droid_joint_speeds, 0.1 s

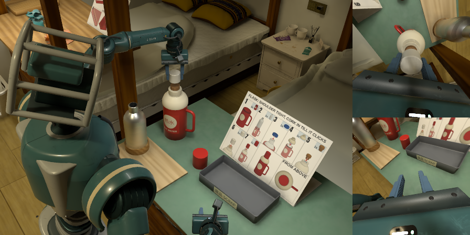R joints -32 43 8 127 79 -41 -47, 355 -223 148, 58 64 -51, 75 -67 1, 38. L joints 107 24 -119 41 -63 88 -115, 628 292 327, 0 0 -100, -80 60 0, 49. Torso joints 490. Base. Camera -194 -727 1156, 49 60 -63, 77 -63 0

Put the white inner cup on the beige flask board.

[-0.02, 0.00, 0.02, 0.01, 0.01, 0.00, -0.01, 0.66, 0.30, 0.22, 0.01, 0.75, -0.03, -0.03, 0.42, 0.64, -0.001, 0.000, 0.000, 0.00]
